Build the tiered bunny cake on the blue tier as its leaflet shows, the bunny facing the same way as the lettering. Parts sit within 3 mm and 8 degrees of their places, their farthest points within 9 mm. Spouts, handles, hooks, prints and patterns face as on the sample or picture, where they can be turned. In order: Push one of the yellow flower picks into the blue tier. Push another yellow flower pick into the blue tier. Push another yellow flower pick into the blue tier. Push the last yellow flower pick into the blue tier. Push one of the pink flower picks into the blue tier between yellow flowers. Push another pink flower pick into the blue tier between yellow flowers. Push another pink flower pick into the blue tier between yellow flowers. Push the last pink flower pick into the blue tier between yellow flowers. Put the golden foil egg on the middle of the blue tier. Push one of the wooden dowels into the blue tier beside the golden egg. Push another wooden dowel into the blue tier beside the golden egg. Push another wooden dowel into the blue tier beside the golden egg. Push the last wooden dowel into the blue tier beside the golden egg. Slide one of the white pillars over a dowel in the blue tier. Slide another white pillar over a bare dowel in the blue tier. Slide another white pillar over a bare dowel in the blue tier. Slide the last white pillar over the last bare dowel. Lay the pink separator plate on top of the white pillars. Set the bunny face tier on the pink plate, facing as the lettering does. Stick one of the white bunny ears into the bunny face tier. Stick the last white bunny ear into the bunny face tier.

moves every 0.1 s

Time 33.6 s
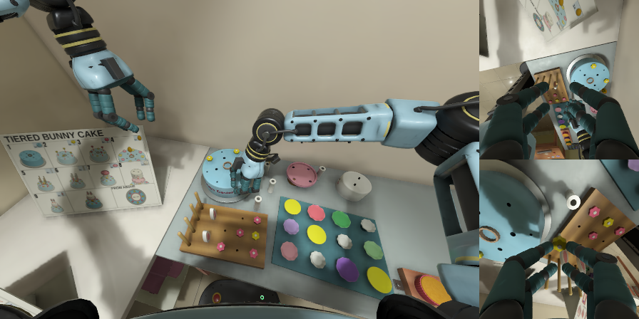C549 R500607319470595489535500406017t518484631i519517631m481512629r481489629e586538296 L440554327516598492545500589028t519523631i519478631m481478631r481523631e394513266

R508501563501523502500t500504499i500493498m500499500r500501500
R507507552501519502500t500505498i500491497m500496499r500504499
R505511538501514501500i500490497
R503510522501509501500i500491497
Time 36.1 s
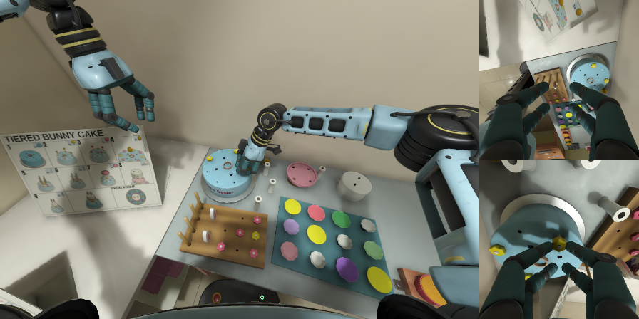C549 R502613340464593495511499401016t518484631i519516631m481512630r481490630e583544299 L440554327516598492545500589028t519523631i519478631m481478631r481523631e394513266

hold
R500500499500501500500t500502500i500497499
Rt500499500i500501500
Rt500498500i500502500m500502500r500498500
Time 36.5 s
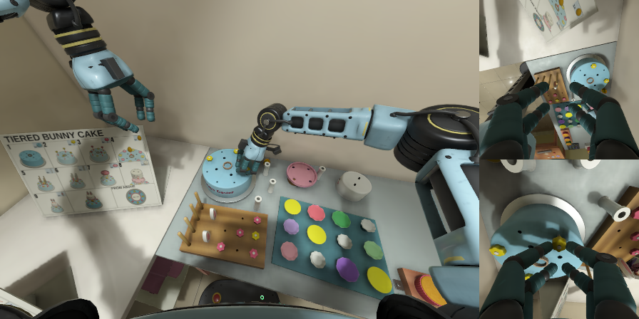C549 R502613340464593496510499400018t518483631i519517631m481512630r481490630e583544299 L440554327516598492545500589028t519523631i519478631m481478631r481523631e394513266

R500499499t500496500i500504500m500505500r500495500
R501493499t500494500i500506500m500509501r500490501
R501486499500499500500m500508501r500491501e500493499
R500484503t500498500i500502500m500506501r500493501e497492500
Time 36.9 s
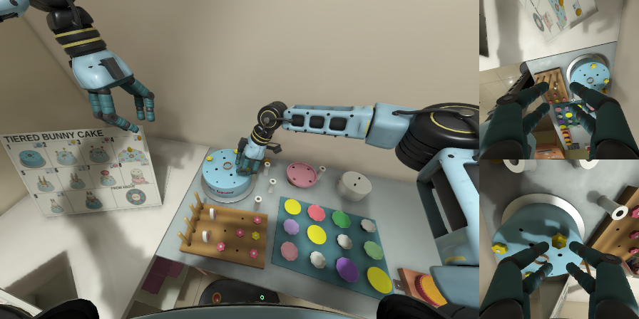C549 R502611339464593495510499401029t518477631i519523631m481519631r481481631e583544298 L440554327516598492545500589028t519523631i519478631m481478631r481523631e394513266

R500486507
R499491513m500502500r500497500
R499496515r500498500
R499503512m500501500
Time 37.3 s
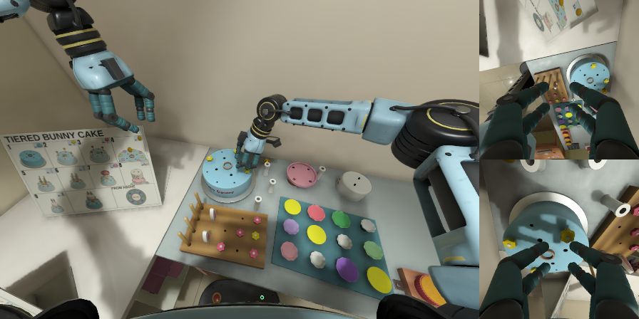C549 R502609344464593495511499401029t518478631i519523631m481522631r481478631e581543299 L440554327516598492545500589028t519523631i519478631m481478631r481523631e394513266

R500509507
R501513502
R501514500
R501514499
